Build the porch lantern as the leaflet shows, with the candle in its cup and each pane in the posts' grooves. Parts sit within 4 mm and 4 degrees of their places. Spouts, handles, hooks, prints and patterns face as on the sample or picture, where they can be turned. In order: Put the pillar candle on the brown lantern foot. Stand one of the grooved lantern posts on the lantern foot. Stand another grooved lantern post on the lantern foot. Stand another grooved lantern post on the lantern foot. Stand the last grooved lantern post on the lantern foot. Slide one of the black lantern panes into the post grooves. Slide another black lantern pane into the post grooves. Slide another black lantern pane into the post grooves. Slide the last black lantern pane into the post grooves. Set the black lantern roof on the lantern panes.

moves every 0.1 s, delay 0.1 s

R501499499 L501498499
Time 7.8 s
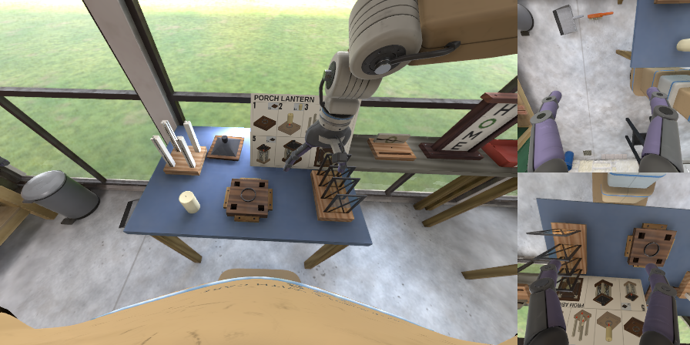C553 R533591318500600500400500503126t500426646i500574647e577502290 L340569307500600500600500497126t500575646i500426647e391487271

R501496499e500503503 L501496499
R501490498e502504506 L501490498e499498506
R501483498e503500507 L502482498e499493509
R501477499e502495506 L502475499e497489508
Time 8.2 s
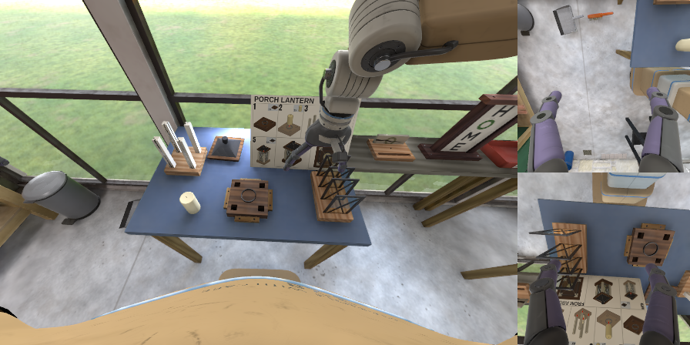C553 R533591318500600500400500503126t500426646i500574647e578505291 L340569307500600500600500497126t500575646i500426647e390489272

R501471499e501491505 L501470498e495486505
R501473498e500490505 L501473498e495486504
R501475498e499488504 L501475498e495485504
R501477499e498485503 L502476499e495486504
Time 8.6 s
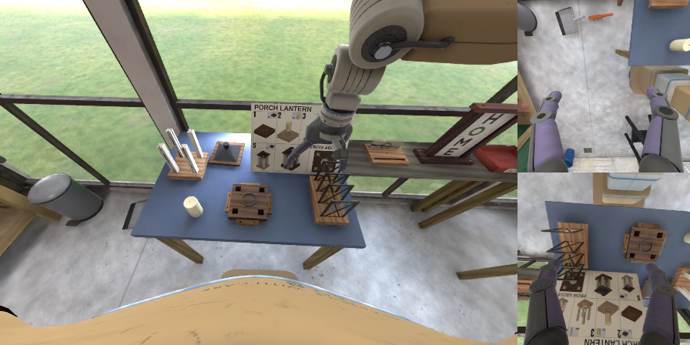C553 R533589319500600500400500503126t500426646i500574647e579511293 L340568307500600500600500497126t500575646i500426647e390492275

R501478499e498482501 L502477498e496487504
R501479498e498480501 L501479498e495488504
R501483498e498482501 L501483498e496490507
R501491498e498489502 L501490498e496497507
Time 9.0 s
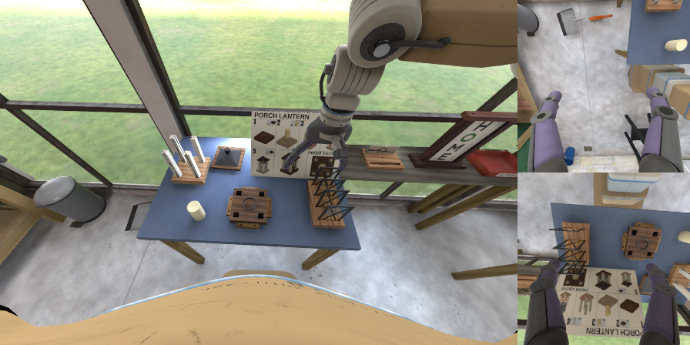C553 R533590319500600500400500503126t500426646i500574647e579512294 L340568307500600500600500497126t500575646i500426647e389494278

Le497503505
hold
L502498498
hold
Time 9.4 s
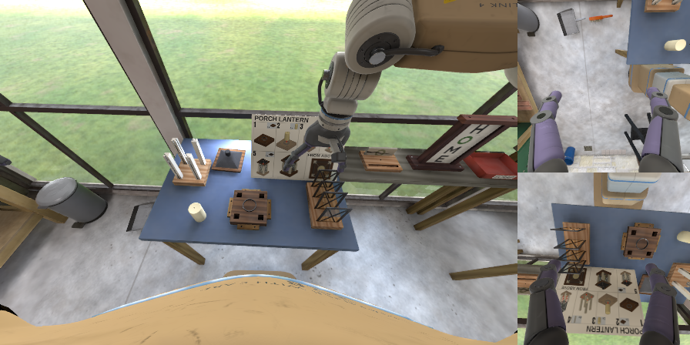C553 R533592319500600500400500503126t500426646i500574647e579513294 L340570307500600500600500497126t500575646i500426647e388497279

hold
hold
L501499497499499501500
L499501495498498502500
L497503493496498502500
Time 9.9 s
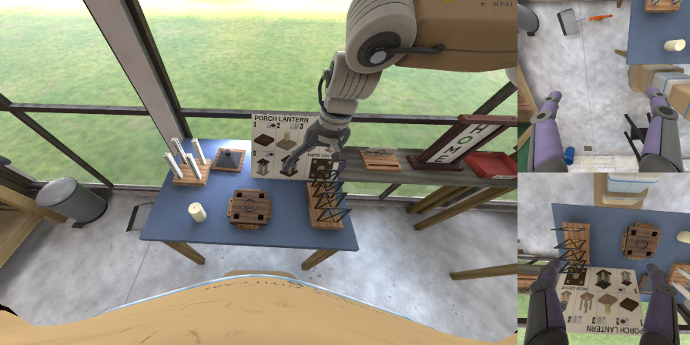C553 R533592319500600500400500503126t500426646i500574647e579513295 L340570307500600499600500498126t500575646i500426647e388496279

L495505490494497503500
L493507488492496504500
L492507486491495505500
L491508484490494507500
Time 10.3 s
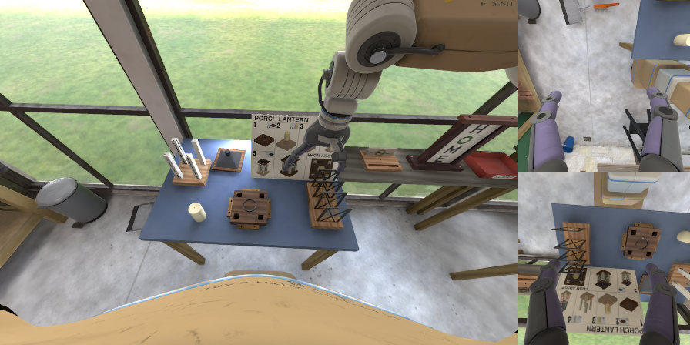C553 R533592319500600500400500503126t500426646i500574647e579513295 L337572304496600491600504502126t500575646i500426647e389499281

L489508481488493508500
L488508480486492509500
L486508477485492511500
L485507475484492512500
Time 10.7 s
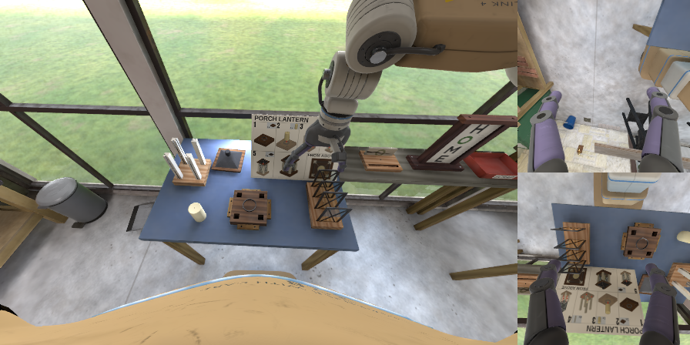C553 R533592319500600500400500503126t500426646i500574647e579513294 L332576296487596474598516510126t500575646i500426647e390504285

L485505474483491513500
L485503473482491515500
L484500473480491517500
L485497473479492519500
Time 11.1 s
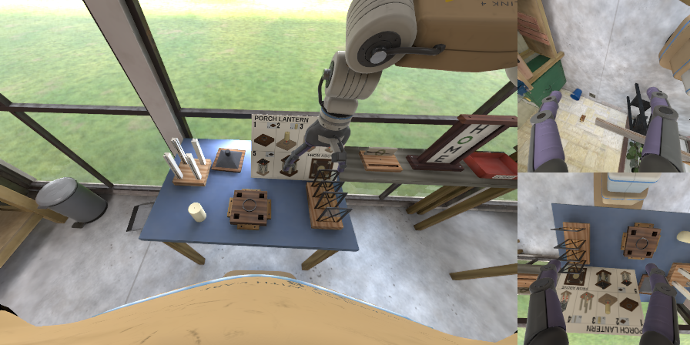C553 R533591319500600500400500503126t500426646i500574647e579513294 L324579286476583449592537516126t500575646i500426647e392514291

L486495475480492521500
L486492476479493523500
L488490479479495524500
L489488481478496525500
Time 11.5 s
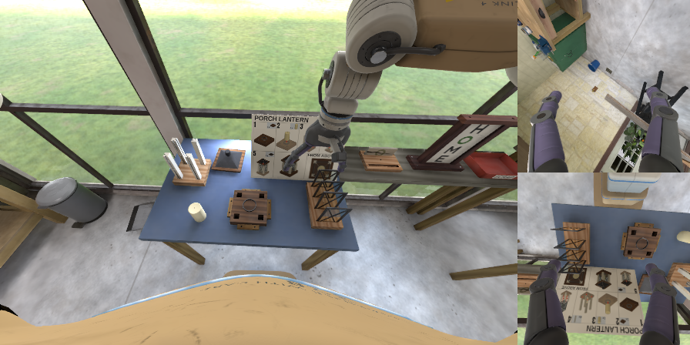C553 R533591319500600500400500503126t500426646i500574647e579513294 L317577275463554425574566511126t500575646i500426647e394528296

L492486485478498527500
L494486489478500528500e503547497
L497485493478503530500e502549493
L500485496478505531500e503550489
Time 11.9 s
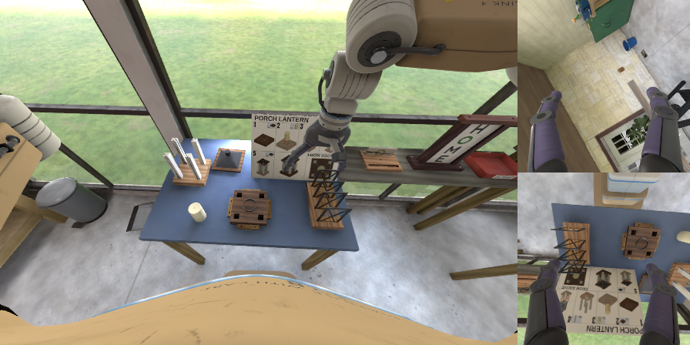C553 R533591319500600500400500503126t500426646i500574647e579513294 L312571269453512413544589488126t500575646i500426647e397547297

L503486499479508533500
L504485500480511535500
L505481500481514536500
L505475500482520538500
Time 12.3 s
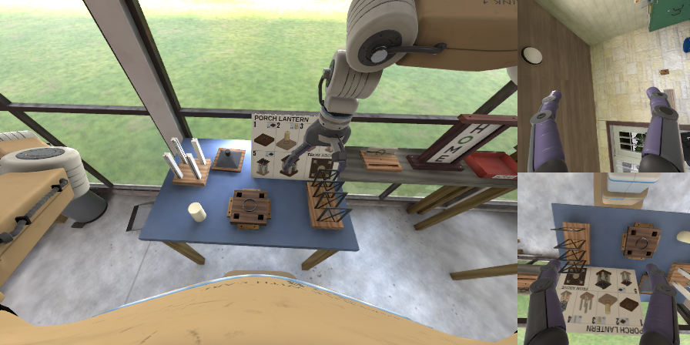C553 R533591319500600500400500503126t500426646i500574647e579512294 L312562269451456424489589456126t500575646i500426647e399573289

L505468503485526537500e496542465
L506460509486533536500e492537461
L510455519487540534500e490533457
L517453534487548530500e490530453
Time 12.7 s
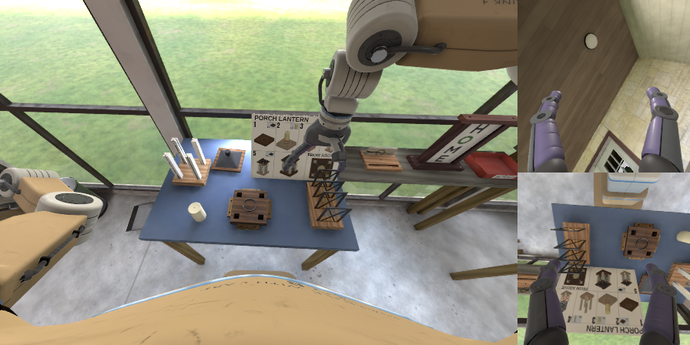C553 R533591319500600500400500503126t500426646i500574647e579513294 L314548274461419456429557458126t500575646i500426647e397590273

L526456553483554525500e486524450
L534464574475551520500e477513450
L536473581468538519500e470501459
L531483568469521519500e469491473
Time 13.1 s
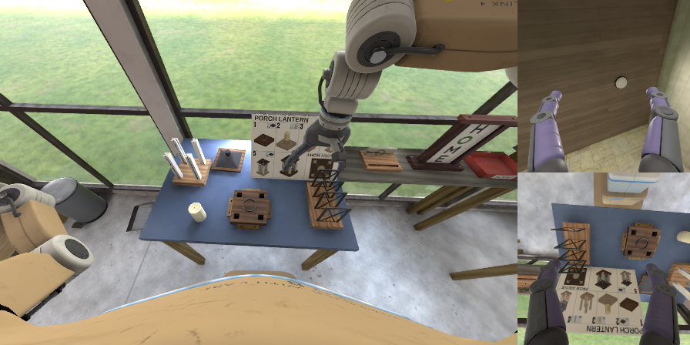C553 R533591319500600500400500503126t500426646i500574647e579513295 L326532300477403506403523512126t500575646i500426647e389596254

R501498499 L528488551474510521500e469485482
L528491539478507522500e469481486
L531496533477510523500e467476486
L537506532472517521500e465471482
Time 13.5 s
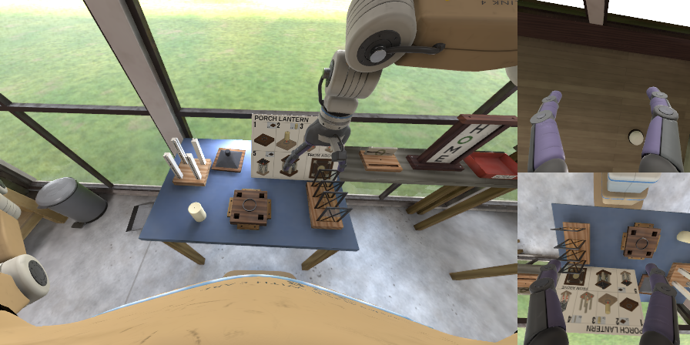C553 R533591319500600500400500503126t500426646i500574647e579512295 L337529321505408538403504522126t500575646i500426647e381592249

L547526535458529516500e461463477
L559558537437538509500e459453474
L572594529417540504500
L579611510413532505500
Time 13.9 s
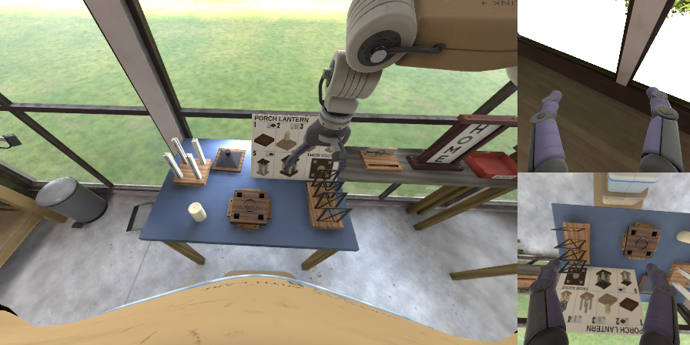C553 R533591319500600500400500503126t500426646i500574647e579513295 L358543338546447572419509558126t500575646i500426647e366578240

L580596493430523511500e478451505
L576561486458518516500e488466513
L573532486479518516500e494476518
L571517484490519514500e498482519
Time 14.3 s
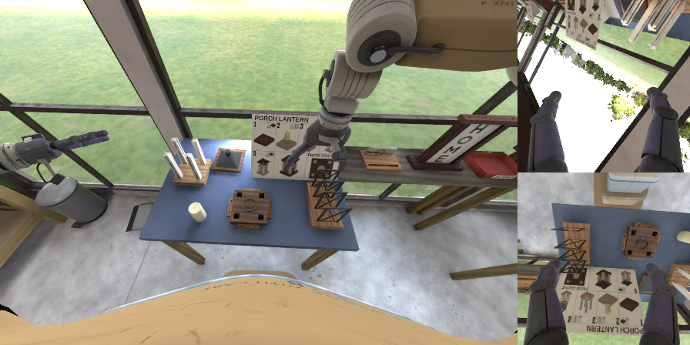C553 R533591319500600500400500503126t500426646i500574647e579513295 L391584338574526562436558551126t500575646i500426647e357561239

L568512479496518513500e498484517
L562510473498518512500e499485515
L557510468500518511500e500488515
L550508466504519511500e501491515
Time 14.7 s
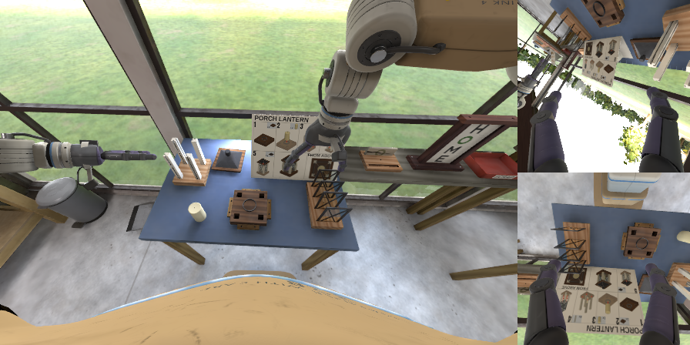C553 R533591319500600500400500503126t500426646i500574647e579512295 L419593329580546538441553560126t500575646i500426647e356554245

L544506466507521510500e503496516
L539505467511525510500e504496518
L533504470514527509500e505495521
R501499499 L527503472515527509500e506496521
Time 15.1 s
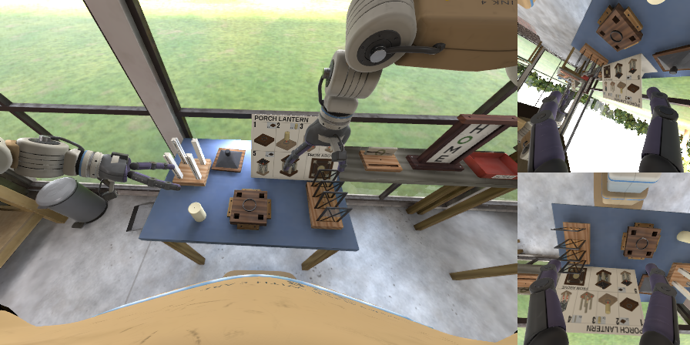C553 R533591319500600500400500503126t500426646i500574647e579512295 L437597315581556518455539580126t500575646i500426647e357551251

L523503473515528509500e508495524
L517504474515528509500e508493524
L511504476515528508500e507490521
L506504476514527508500e507489521
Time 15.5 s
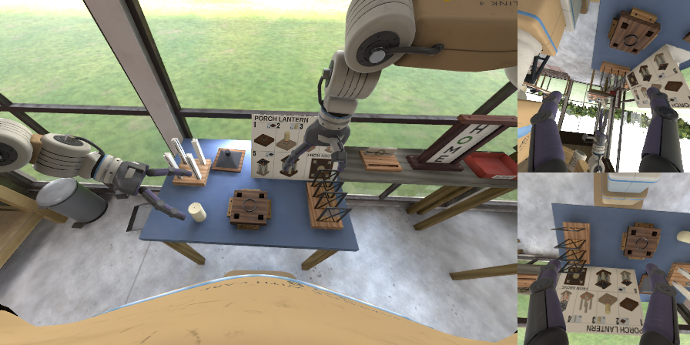C553 R533591319500600500400500503126t500426646i500574647e579513295 L446600303577564500487516598126t500575646i500426647e359549259

L502504478513526509500e507484519
L498505479512525509500e507482518
L493505481512525509500e507482515
L490504483511523509500e506483513
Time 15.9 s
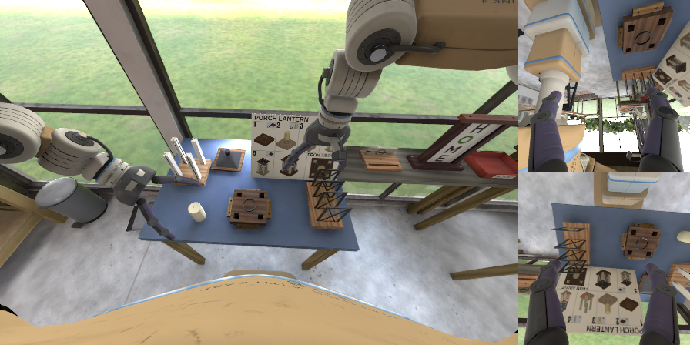C553 R533591319500600500400500503126t500426646i500574647e579512295 L446603293564575485529495596126t500575646i500426647e362540267

L487504485510522509500e507481511
L484503487508521509500e506482511
L483501488507520509500e506482510
L482501490507518509500e505481507
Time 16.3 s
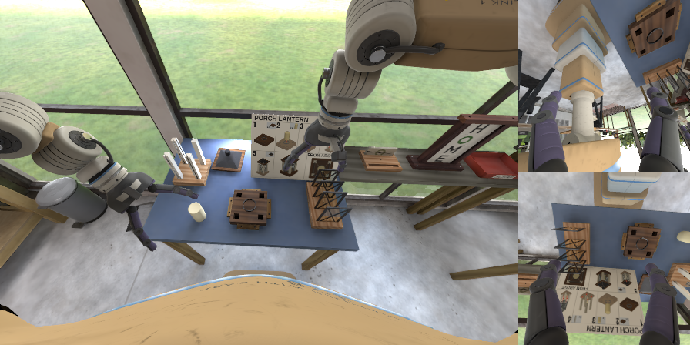C553 R533591319500600500400500503126t500426646i500574647e578512295 L441605288550584479555488583126t500575646i500426647e363535269

L481500491506517508500e505481505
L480499492505516508500e504482504
L481498493504514507500e505482503
L482499494504513507500e505484503
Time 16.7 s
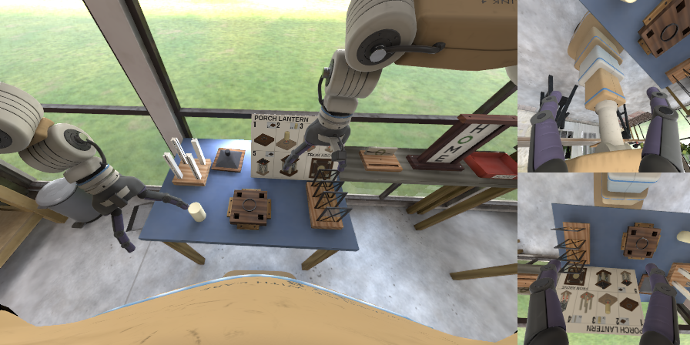C553 R533591319500600500400500503126t500426646i500574647e578512295 L431606284532592476577489563126t500575646i500426647e365525271

L482498494503511507500e505486502
L483497495502510506500e504486501
L485496495502509506500e504488501
L487496496502508505500e504489501
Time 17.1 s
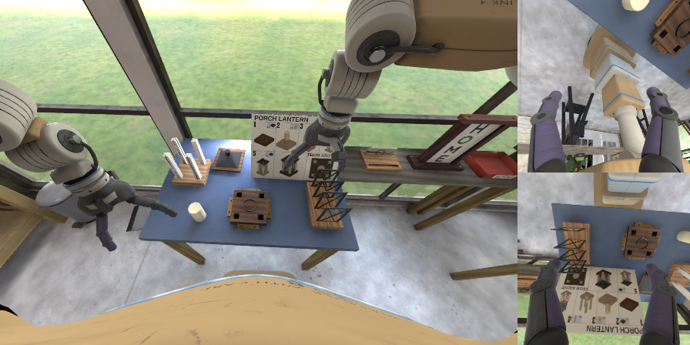C553 R533591319500600500400500503126t500426646i500574647e578512295 L422606282520595476587494549126t500575646i500426647e366520270

L488496496501507504500e504491501
L490497497501506504500e502492501
L492497497501504503500e503494501
L495497497501503502500
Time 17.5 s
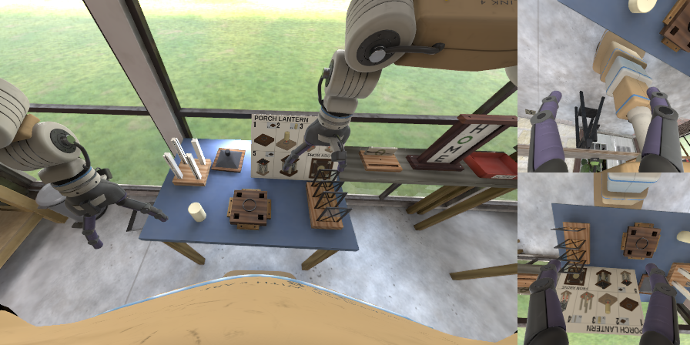C553 R533591319500600500400500503126t500426646i500574647e578512295 L417605281513596476591498541126t500575646i500426647e367517270

L497498497500502502500
L499498498
L500498499
hold
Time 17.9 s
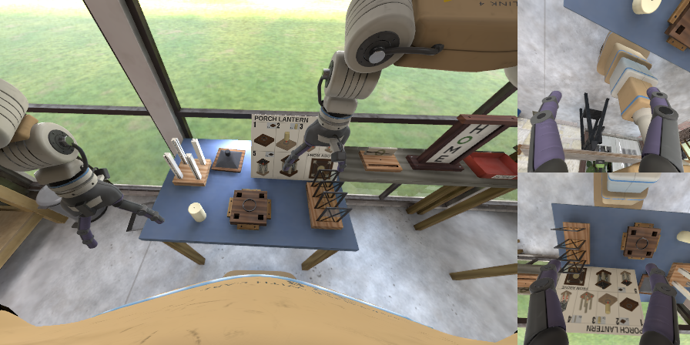C553 R533592319500600500400500503126t500426646i500574647e579513295 L415605281510597476592500538126t500575646i500426647e367516270

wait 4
L502497498
hold
L502498498
hold
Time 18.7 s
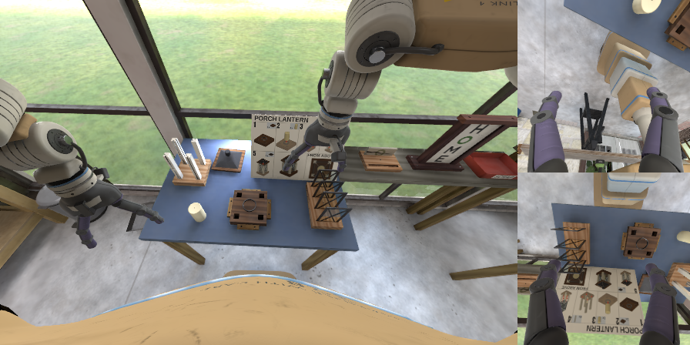C553 R533591319500600500400500503126t500426646i500574647e579513295 L415604281510597476592500539126t500575646i500426647e367516270

hold
B500500499
B501502492
B504506478
B507511462
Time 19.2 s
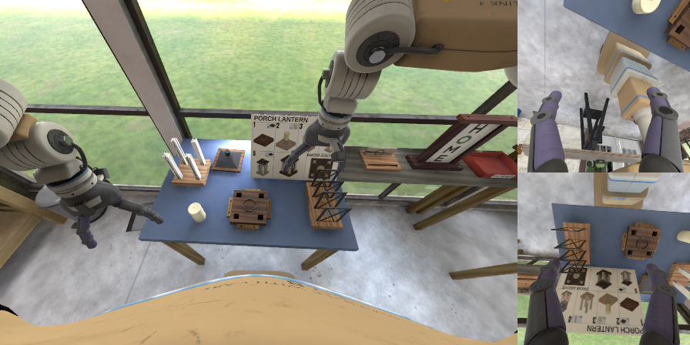C553 R533591319500600500400500503126t500426646i500574647e578513295 L416604281510597476592500539126t500575646i500426647e367516270

B509515448
B511517437
B512518431
B513519428
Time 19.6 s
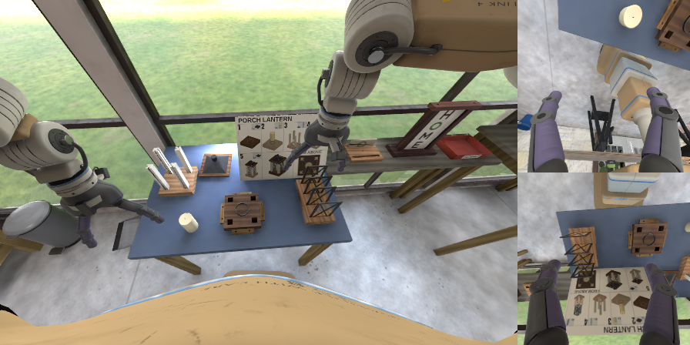C553 R533592319500600500400500503126t500426646i500574647e578513295 L416605281510597476592500539126t500575646i500426647e367516270

B512519430
B511518433
B510516443
B508512456
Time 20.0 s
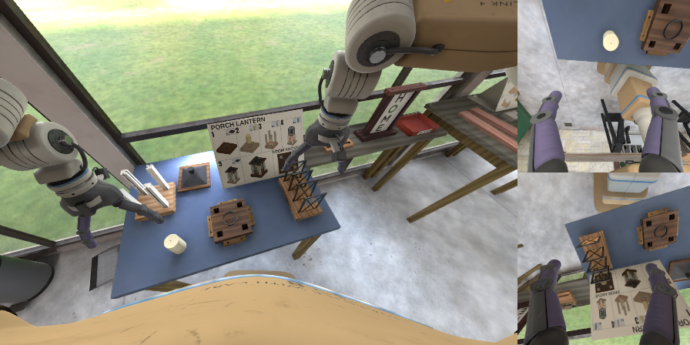C553 R533592319500600500400500503126t500426646i500574647e579513294 L416604280510597476592500539126t500575646i500426647e367516270

B505508473
B502504487
hold
hold
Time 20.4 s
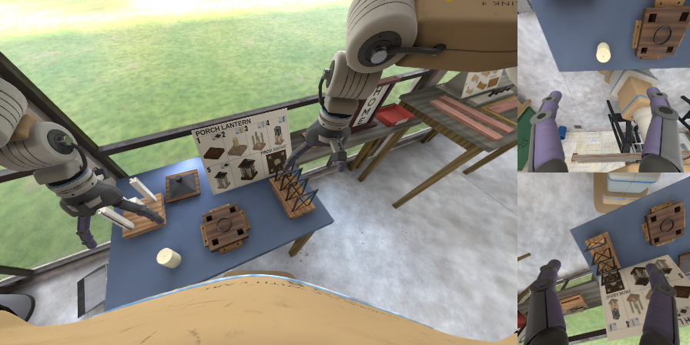C553 R533592319500600500400500503126t500426646i500574647e579513294 L416604280510597476592500539126t500575646i500426647e367516269

hold
hold
Rt500505500i500494500 L501506499t500495500i500506500
Rt500512500i500488500 L502514498t500488500i500512500
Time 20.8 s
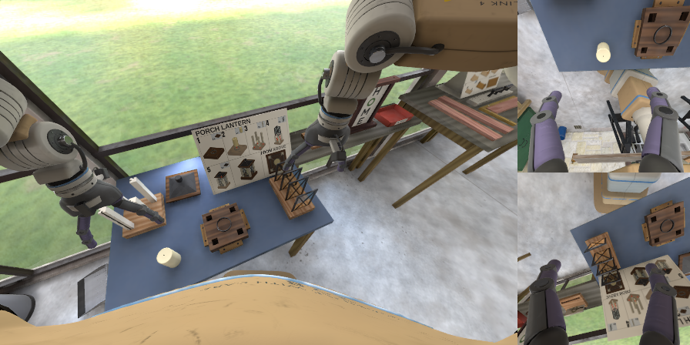C553 R533591319500600500400500503126t500426646i500574647e578513295 L416604281510597476592500539126t500575646i500426647e367516270

Rt500512500i500489500 L502520496t500488500i500512500
Rt500510499i500490499 L502522496t500490500i500511500
Rt500507500i500489500 L502523497t500493500i500511500e500519508
Rt500505500i500489500 L502523497t500495500i500511500
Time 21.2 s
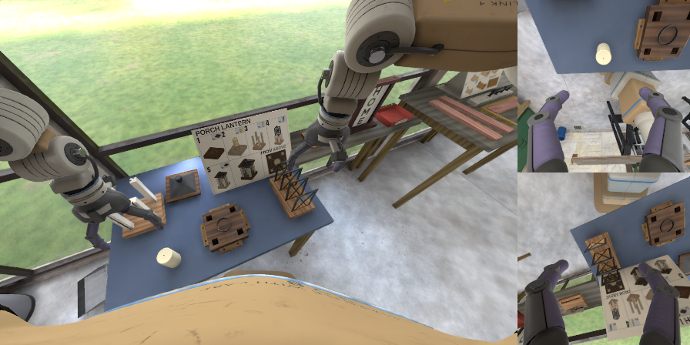C553 R533591319500600500400500503105t500439646i500561647e578513295 L416612280510596476592500539106t500562646i500439647e368520272

Rt500505500i500488500 L501522497t500495500i500511500
Rt500506500i500489500 L502522497t500494500i500511500
Rt500507500i500489500 L502523497t500493500i500510500e502520506
Rt500508500i500488500 L502522497t500492500i500504500e502520505
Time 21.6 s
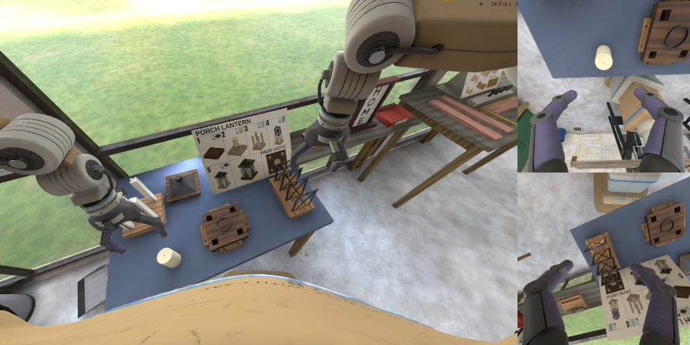C553 R533592319500600500400500503085t500446646i500547647e579513295 L416623279510596475592500539086t500554646i500452647e368528275

Rt500508500i500488500 L501522497t500492500i500504500e501521503
Rt500508500i500488500 L501522497t500492500e501521503
Rt500508500i500488500 L502522497t500497500i500513499
Rt500508500i500488500 L502523497t500500499i500501500
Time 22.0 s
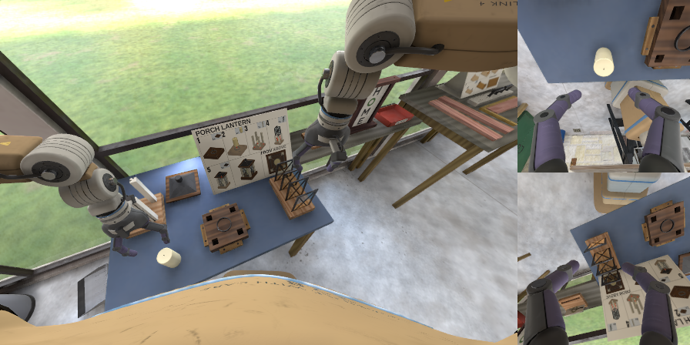C553 R533592319500600500400500503062t500455646i500534647e579513295 L416633278510596475592500539070t500545646i500458647e369536277

Rt500511500i500487500 L502523497t500497499i500504499
Rt500512500i500494500 L502522497t500498500i500495500
Rt500512500i500494500 L501520498
Rt500512500 L501518498
